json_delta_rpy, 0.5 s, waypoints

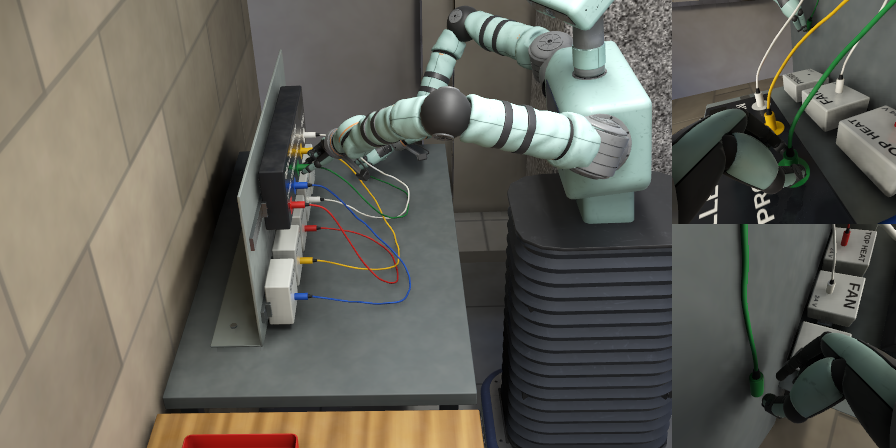R 544 -335 31, 59 -52 -62, 66 75 0, 10, tips 13 23 103, 13 56 105, 6 36 62. L 647 0 217, 78 -1 -63, 1 100 0, 5, tips 15 -27 104, 13 -52 105, 6 -38 52. Base. Camera 419 1623 1117, 9 -83 -54, -100 -6 -7

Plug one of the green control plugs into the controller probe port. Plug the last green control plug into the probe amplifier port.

{"right": {"position": {"x": -1.8, "y": -0.1, "z": -21.1}, "rotation": {"roll": 0.0, "pitch": 0.0, "yaw": 0.9}, "grip": 0.18, "thumb": {"thumb_x": -0.2, "thumb_y": -3.0, "thumb_z": 1.1}, "index": {"index_x": -0.1, "index_y": 3.0, "index_z": 1.0}, "middle": {"middle_x": 0.0, "middle_y": 0.8, "middle_z": -0.2}}, "left": {"position": {"x": -0.2, "y": 0.1, "z": 1.0}, "rotation": {"roll": 0.0, "pitch": 0.0, "yaw": 0.1}, "grip": 0.12, "thumb": {"thumb_x": -0.6, "thumb_y": 3.5, "thumb_z": 0.0}, "index": {"index_x": 0.0, "index_y": -2.1, "index_z": 0.0}, "middle": {"middle_x": 0.0, "middle_y": 0.5, "middle_z": 1.5}}, "base": {"forward": 0.1, "left": 0.0, "turn_left": 0.0}}
